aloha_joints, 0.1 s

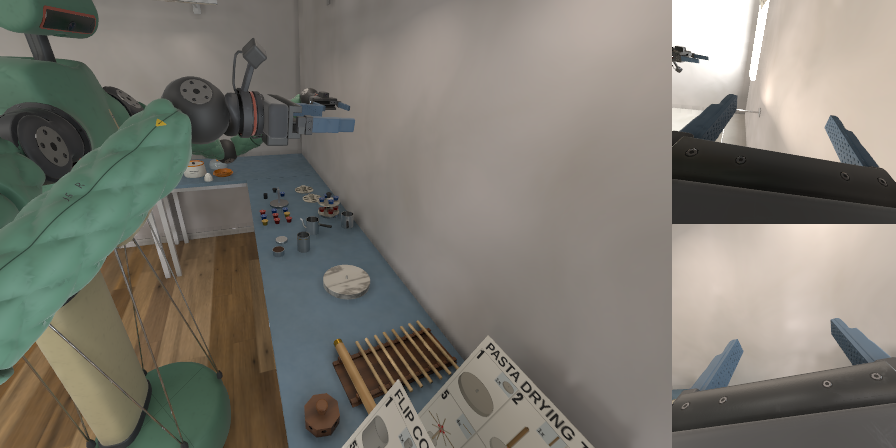R joints 10 73 15 139 45 -48 -134, 650 -406 706, 97 24 -8, 23 -97 -4, 110. L joints 44 49 -17 98 121 -59 136, 835 324 625, 35 -94 -7, 94 35 -4, 110. Torso joints 872. Base. Camera 534 -930 789, 22 85 -48, 97 -23 3
[0.761, 0.854, -0.304, 1.711, 2.120, -1.035, 2.365, 1.00, 0.167, 1.275, 0.261, 2.421, 0.789, -0.838, -2.335, 1.00, 0.872, 0.000, 0.000, 0.000]

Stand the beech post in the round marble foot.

[0.761, 0.854, -0.304, 1.711, 2.120, -1.035, 2.365, 1.00, 0.182, 1.264, 0.215, 2.395, 0.778, -0.864, -2.279, 1.00, 0.872, 0.000, 0.000, 0.000]
